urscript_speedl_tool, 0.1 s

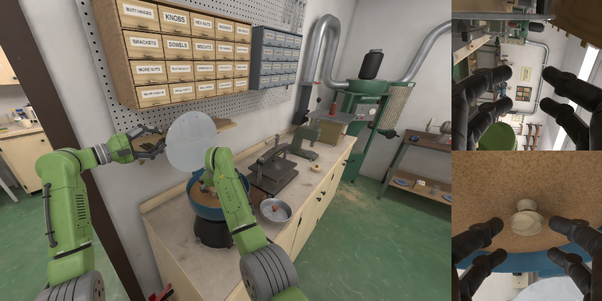R -55 477 597, -14 83 54, -97 0 -26, 43, tips 18 -30 146, 18 29 146, -18 30 146, -18 -29 146. L -230 232 543, 73 0 69, -7 -99 8, 28, tips 18 22 146, 18 -22 147, -18 -22 146, -18 22 147. Camera 730, 0 46 89, 100 0 0

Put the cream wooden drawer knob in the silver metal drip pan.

speedl(in_tool([-0.003, 0.002, 0.007, 0.00, 0.00, 0.00]), a=5) # right
rq_move(209) # right
set_thumb([0.000, 0.022, 0.000]) # right
set_index([0.000, -0.029, 0.002]) # right
set_middle([0.000, -0.010, 0.000]) # right
set_ring([0.000, 0.020, 0.000]) # right
speedl(in_tool([-0.005, 0.002, -0.004, 0.00, 0.00, 0.00]), a=5) # left
rq_move(197) # left
set_thumb([0.000, 0.000, 0.000]) # left
set_index([0.000, 0.000, 0.000]) # left
set_middle([0.000, 0.000, 0.000]) # left
set_ring([0.000, 0.000, 0.000]) # left
